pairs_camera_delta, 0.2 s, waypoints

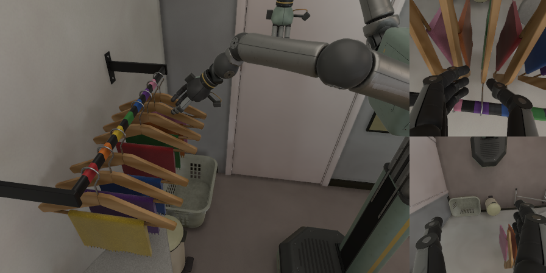R 287 -356 1032, 0 80 60, -16 60 -79, 126, tips 0 -75 145, 23 74 147, 0 74 147, -23 74 147. L -96 -105 912, -68 46 57, -20 63 -75, 31, tips 0 25 145, 23 -23 147, 0 -24 147, -23 -24 147. Base. Camera 1729, 0 -80 -60

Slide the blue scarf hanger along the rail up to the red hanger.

R: position x=+1 y=+0 z=+0 rotation rx=+0.0 ry=+0.0 rz=+0.1 | L: position x=-7 y=+30 z=-40 rotation rx=+0.0 ry=-0.4 rz=-0.3 grip=-1 thumb thumb_x=+0 thumb_y=+0 thumb_z=+0 index index_x=+0 index_y=+0 index_z=+0 middle middle_x=+0 middle_y=+0 middle_z=+0 ring ring_x=+0 ring_y=+0 ring_z=+0 | base forward=+0 left=+0 turn_left=+0.0
